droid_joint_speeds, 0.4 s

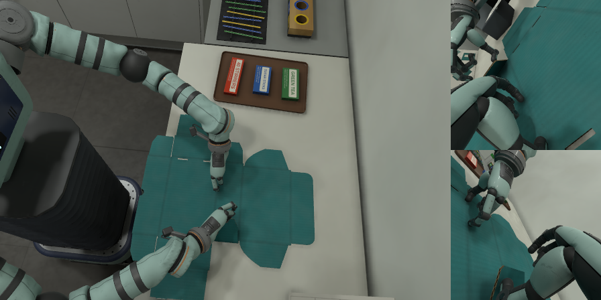R joints 47 35 -35 79 80 -37 -21, 634 -97 54, 38 27 -88, 53 72 45, 35, tips 22 8 94, 12 74 96, 5 37 62. L joints 63 22 -42 55 100 -75 -39, 597 39 6, 10 0 -99, -8 100 -1, 38, tips 13 -5 95, 14 -75 96, 5 -36 62. Torso joints 230. Base. Camera 623 -302 941, -1 42 -91, 99 10 3

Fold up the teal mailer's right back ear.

[-0.26, -0.28, 0.25, -0.21, 0.86, 0.32, -1.42, 0.51, -0.013, -0.007, 0.003, 0.000, 0.000, 0.000, 0.000, 0.000, 0.000, 0.00, 0.00, 0.00, 0.00, 0.00, 0.00, 0.00, 0.56, 0.000, 0.000, 0.000, -0.004, 0.005, -0.003, 0.000, 0.000, 0.000, 0.001, 0.000, 0.000, 0.000]
